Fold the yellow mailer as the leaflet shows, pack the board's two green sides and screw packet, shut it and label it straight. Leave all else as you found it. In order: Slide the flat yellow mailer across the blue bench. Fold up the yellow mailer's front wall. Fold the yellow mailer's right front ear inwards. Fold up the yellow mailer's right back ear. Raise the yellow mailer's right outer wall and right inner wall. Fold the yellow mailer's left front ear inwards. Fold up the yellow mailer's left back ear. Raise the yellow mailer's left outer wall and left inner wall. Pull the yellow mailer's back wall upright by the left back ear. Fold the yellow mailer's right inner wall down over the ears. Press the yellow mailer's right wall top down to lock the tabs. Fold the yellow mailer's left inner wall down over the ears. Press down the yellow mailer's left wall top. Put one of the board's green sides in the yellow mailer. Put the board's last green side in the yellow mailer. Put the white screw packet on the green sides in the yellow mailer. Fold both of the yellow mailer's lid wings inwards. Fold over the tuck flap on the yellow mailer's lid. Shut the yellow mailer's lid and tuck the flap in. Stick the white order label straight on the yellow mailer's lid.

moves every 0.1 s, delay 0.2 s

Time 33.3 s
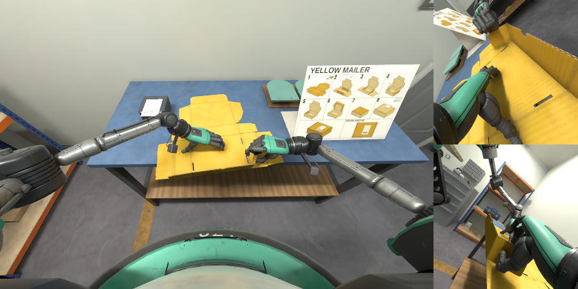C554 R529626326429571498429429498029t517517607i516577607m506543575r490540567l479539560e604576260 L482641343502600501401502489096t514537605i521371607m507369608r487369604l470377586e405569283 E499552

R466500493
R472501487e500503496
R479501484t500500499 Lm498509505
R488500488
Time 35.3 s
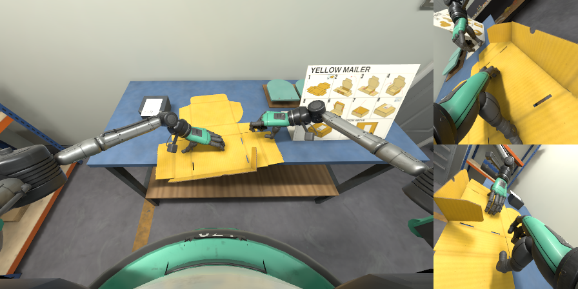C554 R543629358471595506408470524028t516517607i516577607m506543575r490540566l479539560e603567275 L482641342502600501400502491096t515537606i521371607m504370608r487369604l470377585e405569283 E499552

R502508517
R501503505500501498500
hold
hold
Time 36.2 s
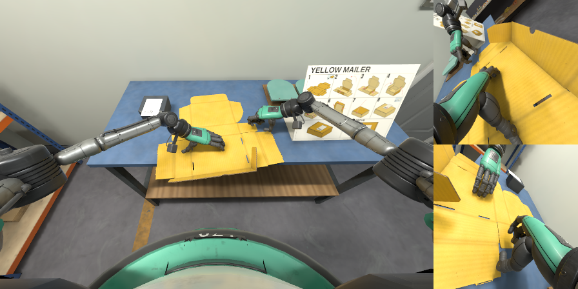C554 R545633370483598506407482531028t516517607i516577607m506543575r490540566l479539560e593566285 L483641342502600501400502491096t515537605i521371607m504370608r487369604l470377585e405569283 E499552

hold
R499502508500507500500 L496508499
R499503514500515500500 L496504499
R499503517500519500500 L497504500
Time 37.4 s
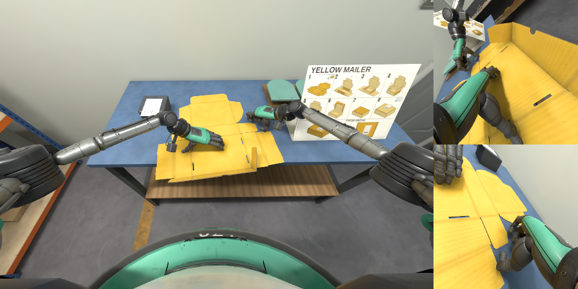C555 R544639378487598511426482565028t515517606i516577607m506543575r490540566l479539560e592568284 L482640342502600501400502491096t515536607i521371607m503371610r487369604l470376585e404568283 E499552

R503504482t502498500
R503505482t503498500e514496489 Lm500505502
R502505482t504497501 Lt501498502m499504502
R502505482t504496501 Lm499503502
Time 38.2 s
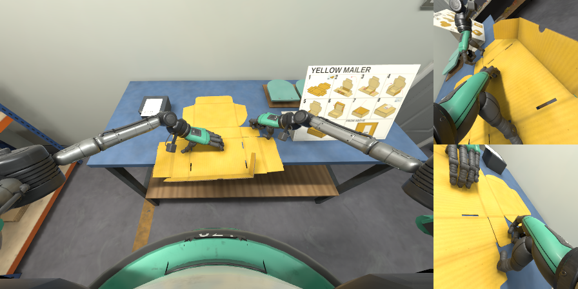C554 R546639368487598512426483565027t515518607i516577607m506543575r490540566l479539560e602565277 L482640342502600501400502491096t514536606i521371607m505372609r487369604l470376585e405569283 E499552

Rt499501500
R500499501 Lm497501501
Rt498501499 Lm497501501
R500500501500499500500 L500505499
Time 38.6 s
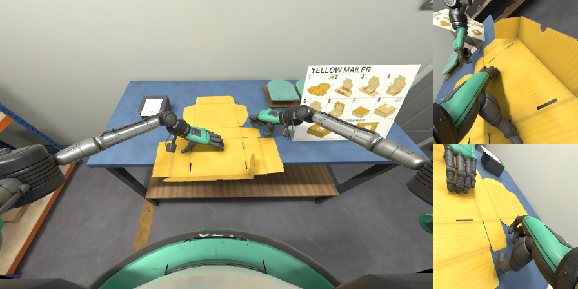C555 R546634368487598511426483565030t518515607i516577607m506543575r490540566l479539560e603563277 L482640342502600501400502491096t515536606i521371607m505371608r487369604l470376585e405569283 E499552

R500500502500493499500 L500509499t502498502m498500501
R500500504500487499500t499500500 L500512499
R500500505500483500500 L499512498
R500500506500482501500 L499512498m498501502
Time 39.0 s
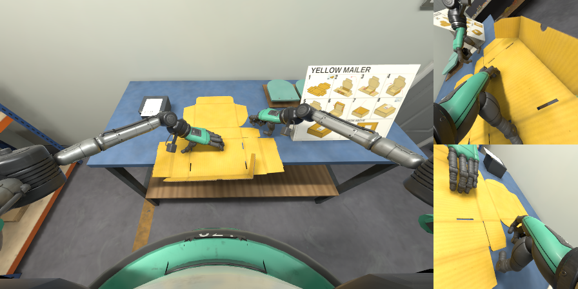C554 R546634369487599511422483560028t517517607i516577607m506543575r490540566l479539560e602564278 L482641342502600501400502491096t515537605i521371607m504370608r487369604l470376585e405569283 E499552

R500500506500482500500
R500500505500483500500 Lm499502503
R500500503500489500500
Lm500504504
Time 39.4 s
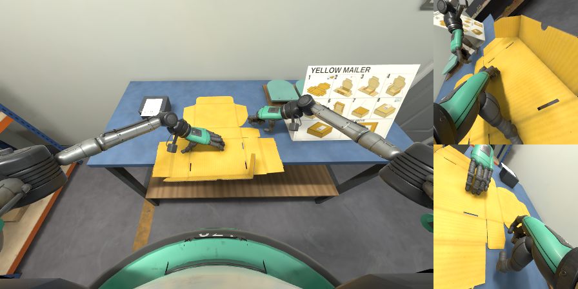C554 R545634371484598507409483538029t516517607i516577607m506543575r490540566l479539560e595566283 L482641343501600501400502491096t516537605i522371607m503368607r487369604l470376585e405569283 E499552

hold
Lt501496503m500505504
Lm500505504
hold
Lt500496504m500506504
R501501501
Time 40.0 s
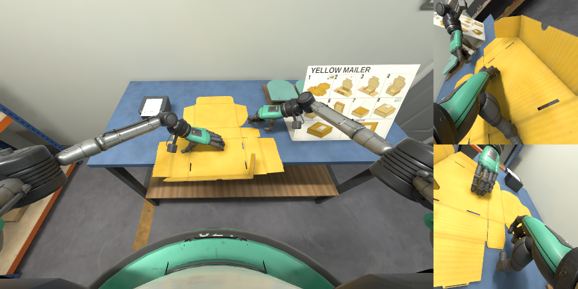C554 R546634371484598506407482532029t516517607i516577607m506543575r490540566l479539560e592566286 L482641343502600501400502490096t516537605i522371607m503368607r487369604l470376584e405569283 E499552

Lm501506505
Lm501507505
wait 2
R499507501499500499500 Lt500496504m501508505
R499514501498500497500
R498517501498500496500
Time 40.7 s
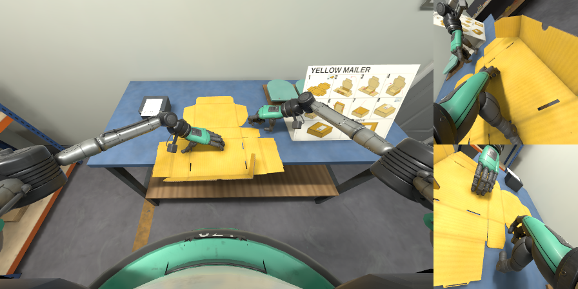C554 R546634371484598506407482533029t516517607i516577607m506543575r490540566l479539560e592566286 L482641343502600501401502490096t515537605i522371607m504368607r487369604l470376584e405569283 E499552

R499516502499500497500 Lt499495504
R499511502 Lm501509505
R500505501500500499500
hold
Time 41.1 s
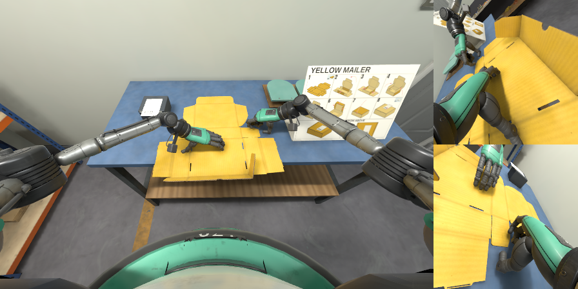C554 R545639371488599504406487533029t516517607i516577607m506543575r490540566l479539560e588568287 L482641343502600501401502490096t515537605i522371607m504368607r487369604l470376584e405569283 E499552

Lm502510506
hold
R495504501
R490504500
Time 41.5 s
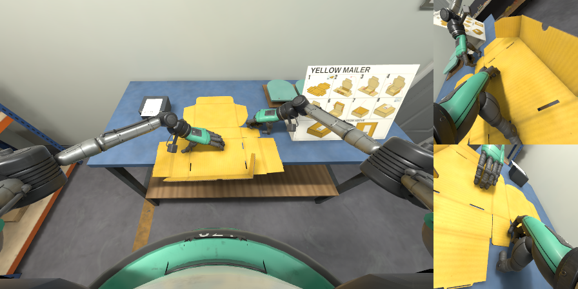C554 R545640371489599505406488533028t516517606i516577607m506543575r490540566l479539560e588568288 L482641343502600501401502490096t515537605i522371607m503368607r487369604l470376584e405569283 E499552

R487504500 Lm502511506
R489504500t501500500e498499502
R492504500
hold
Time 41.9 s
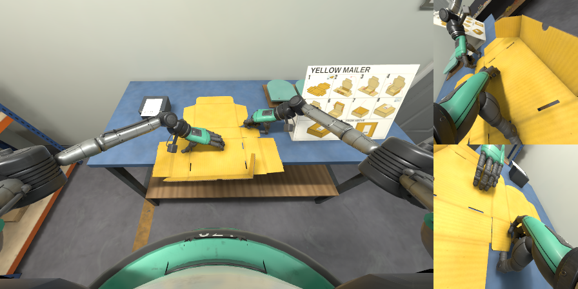C554 R542640371489599505406488533029t515517607i516577607m506543575r490540566l479539560e588568288 L482641343502600501401502490096t515537605i522371607m504368607r487369604l470376584e405569283 E499552

Rt502501500 Lm502512506
hold
Rt503501500 Lt501495504
R496499500
R497494500
R496488500500500502500t504502499 Lt500495505
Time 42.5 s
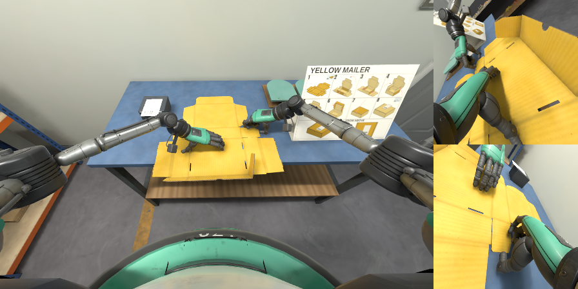C554 R542640371490599505406489533029t515516607i516577607m506543575r490540566l479539560e587567288 L482641343502600501401502490096t515537605i522371607m504369607r487369604l470376584e405569283 E499552

R494484501 Lm502513507
R492483500500500502500t503503498
R490483500
R487483500 Lm501513507
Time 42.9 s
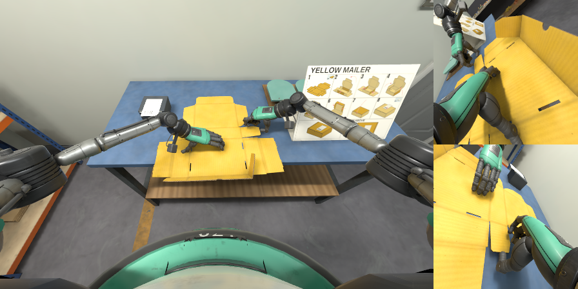C554 R541635371488599505406487533030t516516608i516577607m506543575r490540566l479539560e590566287 L482641343502600501401502490096t516537605i522371607m504369608r487369604l470376584e405569283 E499552

R483483500500500502500
R479484499 Lt499494505
R476485499500500502500
R474489499500500502500t502503498 Lm502514507
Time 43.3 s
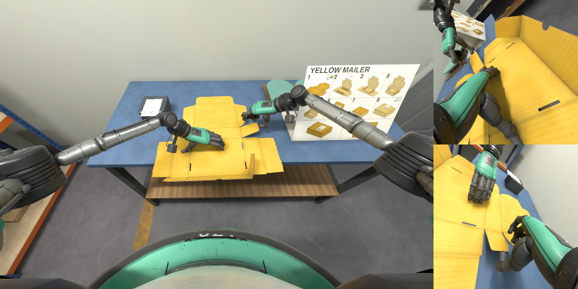C554 R538628371487599505406486533029t516516607i516577607m506543575r490540566l479539560e592564287 L482641343502600501401502490096t515537605i522371607m504369608r487369604l470376584e405569283 E499552

R472493499500500502500t501502499
R470498498500500502500e495499504
R469502499
R467510499500500501500t500498501
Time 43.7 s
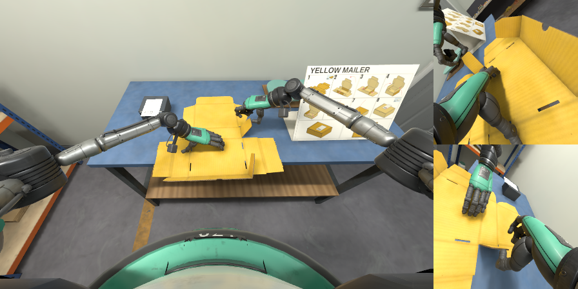C554 R529620371485599506407484532025t518520605i516577607m506543575r490540566l479539560e592562289 L482641343502600501401502490096t515537605i522371607m504369608r487369604l470376584e405569283 E499552

R466518499t499496501
R465520500t499497501
R467521499t499497501
R470526499 L497512497
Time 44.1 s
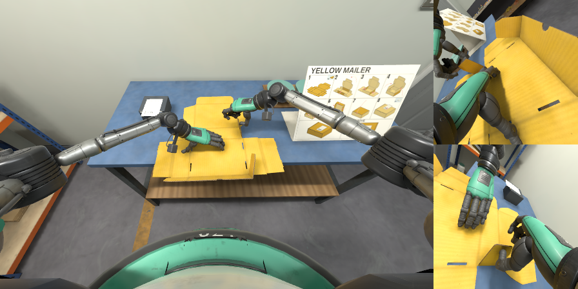C554 R516624370484599505407483532027t517518606i516577607m506543575r490540566l479539560e587563291 L482641343502600501401502490096t515537605i522371607m505370608r487369604l470376584e405569283 E499552

R477525500t499498500
R496505501
R518483502t499500500
R539475504e531486494 Lt499494505
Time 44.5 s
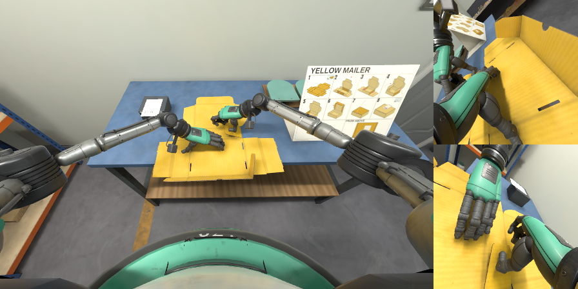C554 R505633369484599505407483532029t516516607i516577607m506543575r490540566l479539560e578568293 L482641343502600501401503490096t515537605i522371607m505370608r487369604l470376584e405569283 E499552

R548482503t500501500e530488491 Lm501514506
R548494504e523494490
R542504503e514499491
R526508502
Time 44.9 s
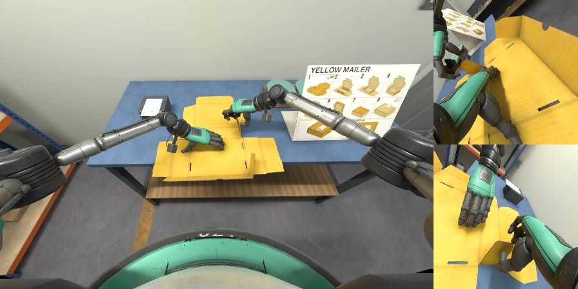C554 R520624370484598507407483532029t516516607i516577607m506543574r490540566l479539560e587564291 L482641343502600501401502490096t515537605i522371607m504370608r487369604l470376584e405569283 E499552

Lm501513506
hold
hold
R508486496
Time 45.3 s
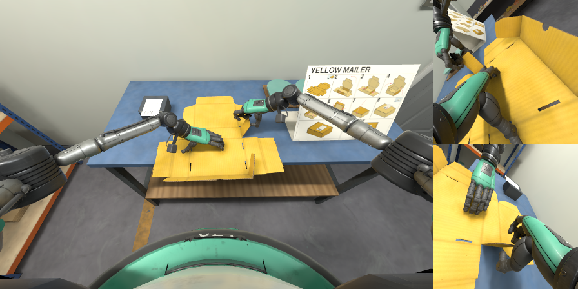C554 R529626370484598506407483532028t516517607i516577607m506543574r490540566l479539560e591564288 L482641343502600501401503490096t515537605i522371607m505371608r487369604l470376584e405569283 E499552

R517474489500499501500
R528476477501496505500 Lm500512506
R534489466501491510500
R539500461501488513500 Lm500511506
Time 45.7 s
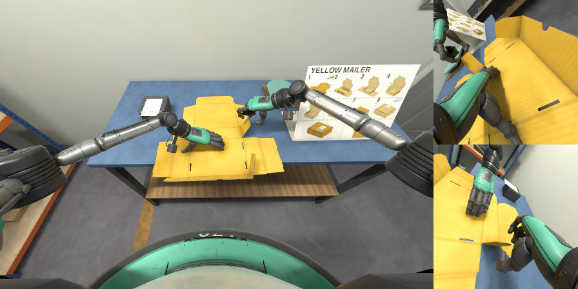C554 R533619367483598506407481531029t516517607i516577607m506543574r490540566l479539560e596561286 L482641343502600501401503490096t515537605i522371607m504371608r487369604l470376584e405569283 E499552

R539506460502487515500
R539510459502486516500e517503472
R538510460502486515500
R535509464501488514500 Lm501510506
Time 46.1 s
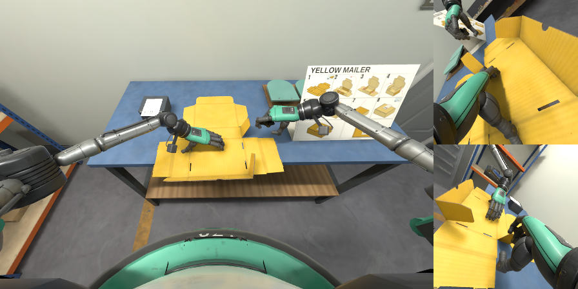C554 R548618350464593505408464515029t516517607i516577607m506543574r490540566l479539560e607562272 L482641343502600501401503490096t515537605i522371607m504371608r487369604l470376584e405569283 E499552

R530508470501490512500
R518505482500493507500
R507502494500497503500
hold
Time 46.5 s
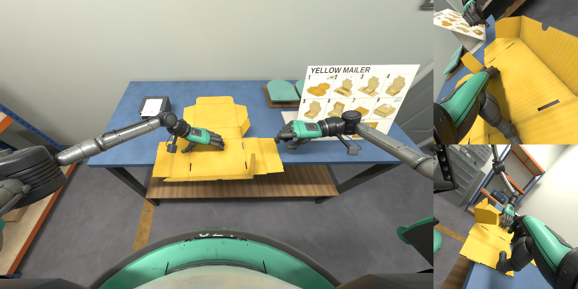C554 R561621336448585501415448500029t516517607i516577607m506543574r490540566l479539560e612563264 L482641343502600501401503490096t515537605i522371607m504370608r487369604l470376584e405569283 E499552

hold
R500501502i500500501 Lt500493505m500509506
Rt501498503i500503506m500500504r500500501
Rt502491512i500512514m499503520r500497512l501499503 Lt500493506
Rt501481516i502522516m498524542r498512541l501501526
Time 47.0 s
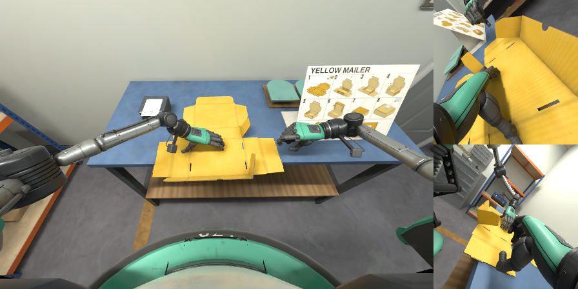C554 R561621335447585500415447499029t516517607i516577608m506543574r490540566l479539560e612564263 L482641343503600501401503490096t515537605i522371607m504370608r487369604l470376584e405569283 E499552

Rt497475512i503524510m498555545r497539554l497524546
Rt499481505i505515503m499553530r496565542l491557541
Rt501490501m500537510r499550519l491559520
Rt500497500i502501500m500519500r501528501l494543497 Lm500508505
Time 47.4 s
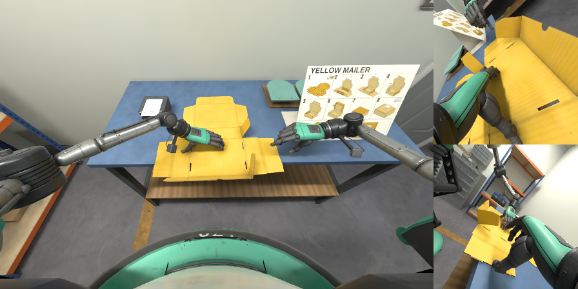C554 R561621335447585500415447499080t516495623i518603624m504577622r488560615l478547597e612564263 L482641343503600501401503490096t515537605i522371607m504370609r487369604l470376584e405569283 E499552

Rt499498500r501513498l501515495
Rr500509498l501508496
hold
Rt500502501i500497501m500496500r500498499l500498501 L499510498
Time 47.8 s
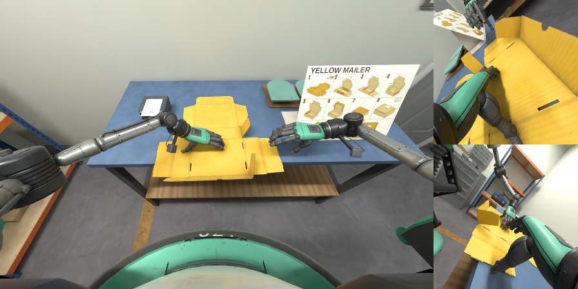C554 R561621335447585500415447499096t516489623i521606624m504605625r488601623l470601604e612564263 L482641343502600501401503490096t515537605i522371607m504370609r487369604l470376584e405569283 E499552

Rt500508501i500492501m500491500r500491500l501492504 L500500498
Rt500511501i500489501m500487500r500488500 L505490497
Rt500514501i500487500m500487500r500488500l501492504 L522488498m501507503
Ri500489500m500487500r500489500l500490503 L540492499500501501500t500501500m500498498
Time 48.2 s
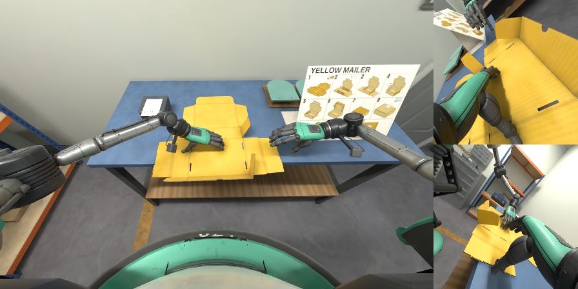C554 R561621335447585500415447499094t515491624i521600626m504600625r488601622l472598606e612564263 L482640342502600501400502490096t515534608i522371607m504373611r487369604l470376584e405569282 E499552

Rt500505499i500488500m500489500r500488500l500490502 L550498498t500504497m500493496e531502517
Rt500502498i500495500m500495500r500495500 L550499499t500505496m500492496e533502517
Rt500507499i500495500m500496500r500495500 L549499499m500495497e534502514
R500502498t500507500i500497500 L545501499e534503511
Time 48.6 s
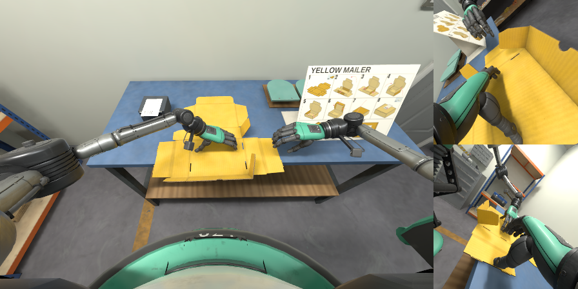C554 R561621335447585500415447499066t515504625i521585625m504585625r488586622l473586609e612564263 L498637341501600500400501491096t515533609i522371607m504373610r487369604l470376584e412569287 E499552

R503512491500500502500t500501500i500498500 L532506499500501499500
R507525482500500504500t500501500 L517512499
R508534476499500505500t500512499i500494500m500497500 L506516500
R505534476500500505500t500502500i501500500m500500501 L502516500501500500500
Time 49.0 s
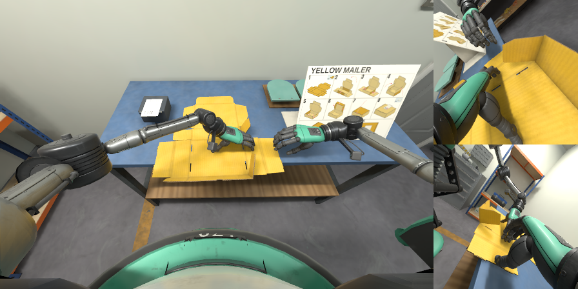C555 R562624333445584500416445499058t515509624i521582625m504583625r488583622l473585609e612564262 L514639341501600500400501492096t515536607i522371607m504370608r487369604l470376584e425570292 E499552

R494525483500500506500m500501500 L499513500
R485514493500500506500t500495500i500503500m500501500
R481503500499499506500t500498500 Lm499502503
R483494502499500506500 Li499500500m499503503
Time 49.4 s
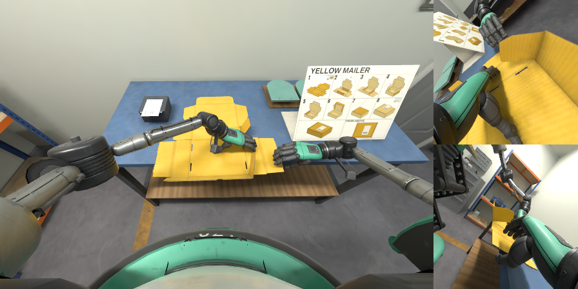C554 R562636325439579500421439499055t515512624i521581625m504582625r488583622l473585609e610570260 L516641342501600501400501492096t515537605i522371607m504368606r487369604l470376584e429572293 E499552

R488484502500500509500e496509494 Lt500498502
R493476501500500512500e495512490 Lt499498503m499504504
R492473500500500514500e492515490 Li499499501
R487473501500500515500t500503500e490516491 Lm499505505
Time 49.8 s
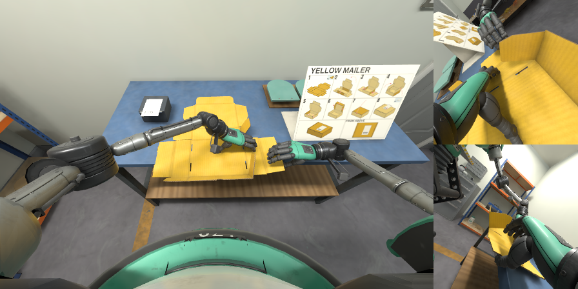C554 R556632325431572500428431499058t515509624i521582625m504582625r488583622l473585609e608573258 L516641342501600501400501492096t516538605i521371607m504367606r487369604l470376584e429572292 E499552

R480478501499500514500t500504500e486519492 Lt499497504
R475485500499500512500t500507500e485518493 Lm498506505
R471493500500500508500 Lt498497504i500501500
R473500500t500507500
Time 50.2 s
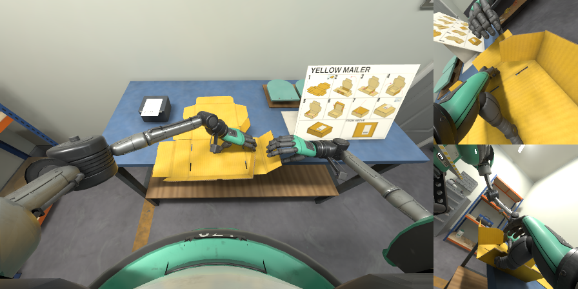C554 R549621324418558499442418499060t515507624i521582625m504582625r488583622l473585609e604579254 L516641342502600501400502492096t516537605i520369607m504367607r487369604l470376584e428572292 E499552

R492502501499500499500t501506500 Lt498496504m498507505
R515504502499500495500 Lt497496504i501501500
R526512503500500493500 Lm499508505
R525520503500499494500
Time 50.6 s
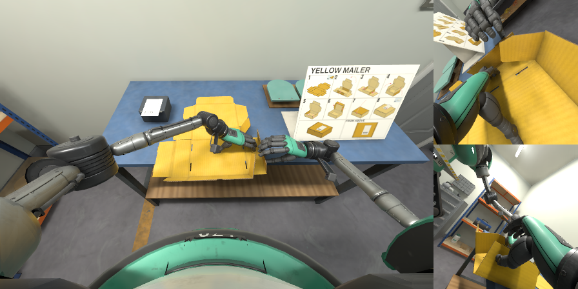C554 R542620324416555499445416499055t514512624i521582625m504582625r488583622l473585609e601583253 L516641342501600501400501492096t516537606i520370607m504367607r487369604l470376584e429572292 E499552

R514517502500499496500t501500501 L498512499m499509505
R505507503t500498501 Lt498495504
R501502502t500497500
Rt500497500 Lm498510506
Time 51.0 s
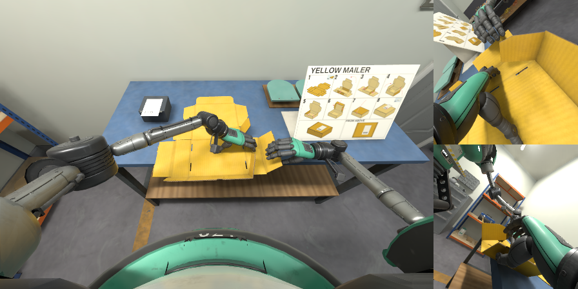C554 R551626324421561499439421499052t515515624i521582625m504582625r488583622l473585609e601582255 L516641342501600501400502492096t515537605i521371607m504368607r487369604l470376584e428572292 E499552

hold
L497510499
L494499500t498495504m499511506
L487488500t498495504
L470488503
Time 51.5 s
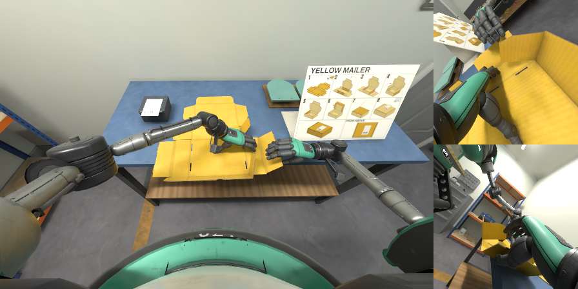C554 R551626324421562499438421498055t515512625i521582625m504582625r488583622l473585609e601582255 L516641342502600501400502492096t515537605i521371607m503368607r487369604l470376584e428572292 E499552

L454492504t501501499m501499499
L445499504t502503498m501493496e463494488
L446500504m501492496e466493488
L457505503m501494497
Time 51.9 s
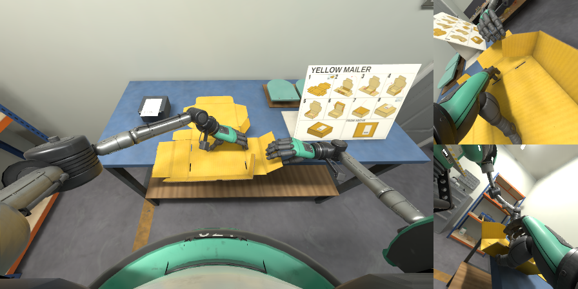C555 R551626324421562499438421499055t515512625i521582625m504582625r488583622l473585609e601582254 L505637342501600501400501492096t513533609i521371607m503378613r487369604l470376584e419570289 E499552

L472510502t500501499
L486516501t500501499m500499499
L496516501
L499512500
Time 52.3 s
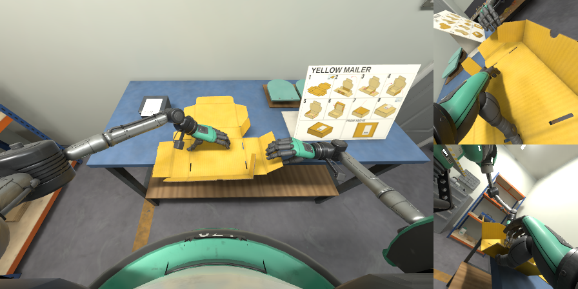C555 R551626324421562499438421499055t515512625i521582625m504582625r488583622l473585609e601582254 L487639343501600500400501492096t515536607i521371607m504370609r487369604l470376584e408569285 E499552

hold
Li500499500m499502502
Lt499499502
R498502501 Li499500500m499503503
